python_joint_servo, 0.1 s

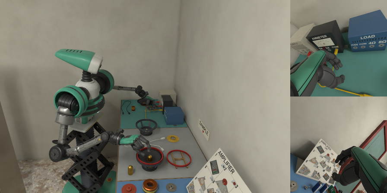R joints -3 24 10 130 5 -37 12, 534 -321 236, 76 -17 -63, 65 7 76, 29, tips 15 25 124, 23 68 125, 6 69 126, -10 40 66, -21 39 59. L joints -39 52 38 124 36 -65 65, 376 484 82, 16 -17 -97, -66 -75 2, 22, tips 15 -28 124, 23 -65 125, 6 -65 125, -10 -40 66, -22 -39 59. Torso joints 278. Base. Camera 731 -1119 886, -23 89 -38, 97 26 2
right.servo_j([-0.052, 0.423, 0.171, 2.269, 0.079, -0.653, 0.212])
right.gripper.move(0.029)
right.move_thumb(0.015, 0.025, 0.124)
right.move_index(0.023, 0.068, 0.125)
right.move_middle(0.006, 0.069, 0.126)
right.move_ring(-0.010, 0.040, 0.066)
right.move_little(-0.021, 0.039, 0.059)
left.servo_j([-0.682, 0.901, 0.657, 2.158, 0.632, -1.135, 1.133])
left.gripper.move(0.022)
left.move_thumb(0.015, -0.028, 0.124)
left.move_index(0.023, -0.065, 0.125)
left.move_middle(0.006, -0.065, 0.125)
left.move_ring(-0.010, -0.040, 0.066)
left.move_little(-0.022, -0.039, 0.059)
torso.move(0.278)
base.move(0.000, 0.000, 0.000)

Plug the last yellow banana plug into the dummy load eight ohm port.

right.move_index(0.023, 0.069, 0.125)
right.move_little(-0.021, 0.039, 0.060)
left.servo_j([-0.801, 0.872, 0.689, 2.220, 0.645, -1.001, 0.924])
left.move_ring(-0.010, -0.040, 0.065)
left.move_little(-0.021, -0.039, 0.060)
